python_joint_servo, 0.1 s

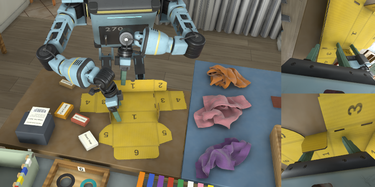R joints 105 23 -75 82 81 -83 -30, 577 -64 17, 2 26 -97, -100 7 0, 89. L joints 114 13 -81 113 67 -95 5, 445 -33 88, 31 -12 -94, 95 -2 32, 55. Torso joints 345. Camera 1501 -100 1033, -71 10 -70, 12 99 2
right.servo_j([1.830, 0.406, -1.311, 1.439, 1.416, -1.445, -0.519])
right.gripper.move(0.089)
left.servo_j([1.984, 0.222, -1.422, 1.978, 1.161, -1.658, 0.088])
left.gripper.move(0.055)
torso.move(0.345)

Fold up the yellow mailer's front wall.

right.servo_j([1.820, 0.404, -1.318, 1.442, 1.412, -1.439, -0.513])
right.gripper.move(0.090)
left.servo_j([1.962, 0.242, -1.481, 1.999, 0.991, -1.600, 0.117])
left.gripper.move(0.034)
